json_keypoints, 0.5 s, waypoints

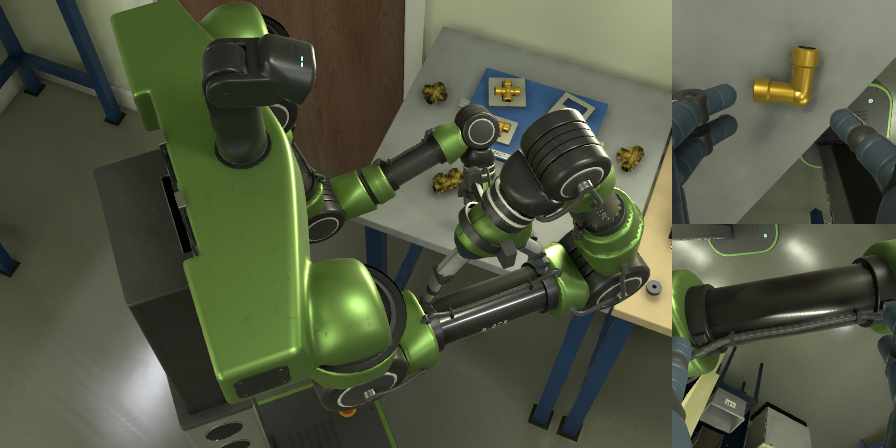R 271 -207 1519, 0 0 -100, 100 0 0, 126, tips 0 -75 146, 12 74 147, -12 74 147. L 482 186 940, 4 4 -100, -26 -97 -5, 64, tips 0 41 146, 12 -40 147, -12 -40 147. Base. Camera -28 -664 2531, 13 50 -85, 94 -33 -5
{"right": {"points": [270.9, -206.6, 1639.2, 197.6, -206.6, 1519.3, 343.7, -206.6, 1519.1], "thumb": [0.0, -74.8, 145.6], "index": [11.5, 73.6, 146.7], "middle": [-11.5, 73.6, 146.7]}, "left": {"points": [476.9, 181.9, 1059.3, 471.3, 145.6, 937.6, 492.8, 226.9, 941.5], "thumb": [0.0, 41.2, 145.6], "index": [11.5, -40.0, 146.5], "middle": [-11.5, -40.1, 146.5]}, "base": [0.0, 0.0, 0.000]}

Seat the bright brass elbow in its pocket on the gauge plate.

{"right": {"points": [270.8, -205.8, 1639.3, 197.5, -205.8, 1519.5, 343.6, -205.8, 1519.1]}, "left": {"points": [482.4, 184.2, 1021.2, 474.0, 153.2, 899.9, 493.4, 223.9, 902.7], "thumb": [0.0, 36.2, 145.6], "index": [11.5, -35.0, 146.5], "middle": [-11.5, -35.1, 146.5]}, "base": [0.2, 0.0, -0.001]}
